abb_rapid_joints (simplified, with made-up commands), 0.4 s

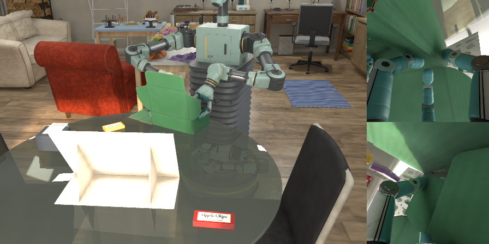R joints 81 38 -109 117 45 -82 31, 576 -152 26, 73 6 -68, -7 100 1, 0, tips 0 -12 145, 4 3 145, -6 1 146. L joints 70 33 -78 116 68 -91 18, 567 64 89, 60 -25 -76, 10 97 -23, 27, tips 0 32 146, 11 -9 140, -16 -9 142. Torso joints 266. Base. Camera 2006 712 762, -82 -40 -41, -43 90 -2
T_ROB_R: MoveAbsJ [81.3,38.3,-109.4,116.9,45.0,-82.0,30.8], v10, fine, tool0;
T_ROB_R: g_MoveTo 0.0;
T_ROB_R: Set_thumb [0.0,-11.7,144.9];
T_ROB_R: Set_index [4.2,3.1,145.1];
T_ROB_R: Set_middle [-6.1,1.2,145.8];
T_ROB_L: MoveAbsJ [70.4,32.8,-77.9,115.9,68.0,-91.1,17.8], v10, fine, tool0;
T_ROB_L: g_MoveTo 27.3;
T_ROB_L: Set_thumb [0.0,31.7,145.7];
T_ROB_L: Set_index [11.2,-9.2,140.3];
T_ROB_L: Set_middle [-16.2,-9.3,142.3];
Set_torso [265.9];
Set_base [0.0,0.0,0.0];

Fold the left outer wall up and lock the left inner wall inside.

T_ROB_R: MoveAbsJ [79.9,38.2,-109.5,117.0,42.0,-82.4,32.0], v20, fine, tool0;
T_ROB_R: g_MoveTo 2.8;
T_ROB_R: Set_thumb [0.0,0.8,138.5];
T_ROB_R: Set_index [-11.2,-6.4,133.6];
T_ROB_R: Set_middle [12.8,-6.7,133.1];
T_ROB_L: MoveAbsJ [70.3,32.3,-78.0,115.6,67.9,-90.8,17.8], v10, fine, tool0;
T_ROB_L: g_MoveTo 45.7;
T_ROB_L: Set_thumb [0.0,32.2,146.0];
T_ROB_L: Set_index [26.0,-14.9,145.6];
T_ROB_L: Set_middle [-26.1,-14.9,145.3];
